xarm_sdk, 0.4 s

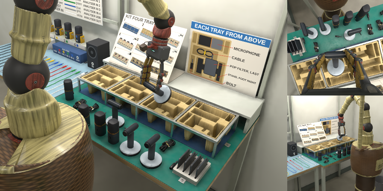R 528 -103 230, -18 3 -98, 23 97 -1, 71. Base. Camera -349 -710 825, 69 50 -52, 61 -79 4
arm.set_servo_cartesian([528.0, -102.6, 229.7, -179.5, -10.3, 166.4])
arm.set_gripper_position(458)
base.move(0.0, 0.0, 0.0)

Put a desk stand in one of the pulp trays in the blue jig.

arm.set_servo_cartesian([554.4, -96.2, 220.9, -179.9, 3.6, 137.3])
arm.set_gripper_position(398)
base.move(0.2, -0.1, 0.0)
